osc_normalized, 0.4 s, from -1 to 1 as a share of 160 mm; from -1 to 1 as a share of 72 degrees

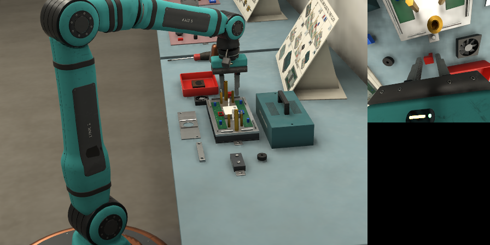R 579 126 26, 0 0 -100, -94 35 0, 34. Base. Camera -269 -1447 782, 36 83 -43, 91 -42 -5

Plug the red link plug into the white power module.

[0.000, 0.002, 0.067, 0.000, 0.000, 0.000, 1.00, 0.000, 0.000, 0.000]
